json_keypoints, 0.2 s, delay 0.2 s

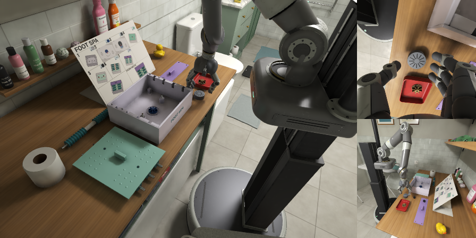R 342 -269 64, 5 0 -100, 100 -6 5, 74, tips 0 -52 176, 30 45 178, 0 46 178, -30 45 178. Base. Camera 317 683 731, 10 -71 -69, -98 -19 6
{"arm": {"points": [335.3, -269.5, 183.9, 294.6, -266.1, 61.6, 388.6, -272.1, 66.5], "thumb": [0.0, -51.8, 175.9], "index": [30.3, 45.4, 178.1], "middle": [0.0, 45.7, 178.4], "ring": [-30.3, 45.2, 178.2]}, "base": [0.0, 0.0, 0.000]}

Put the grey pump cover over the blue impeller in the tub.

{"arm": {"points": [336.0, -268.8, 177.6, 296.9, -265.6, 55.3, 388.1, -271.4, 60.3], "thumb": [0.0, -48.1, 175.9], "index": [30.3, 46.1, 178.0], "middle": [0.0, 46.1, 178.0], "ring": [-30.3, 46.0, 178.2]}, "base": [-0.1, 0.0, 0.000]}
